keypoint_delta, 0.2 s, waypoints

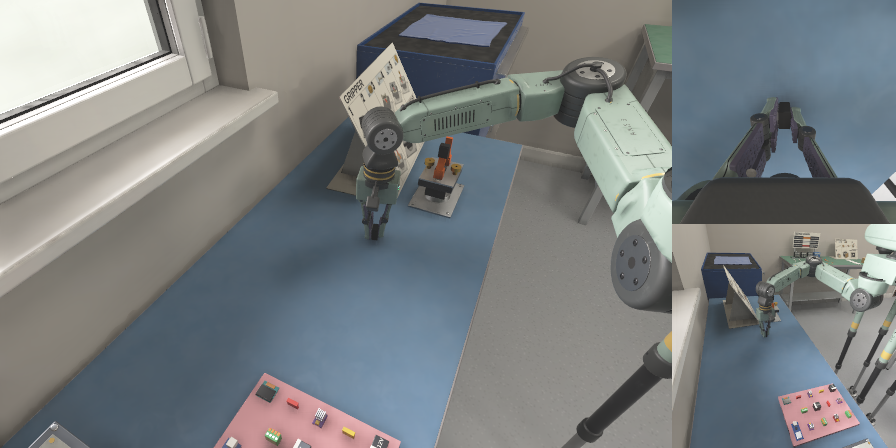R 80 594 664, 0 100 0, 97 0 -24, 14. Base. Camera 627, -1 66 75, 100 2 0

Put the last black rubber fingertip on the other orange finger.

R513462512513500493486500505 B500500500
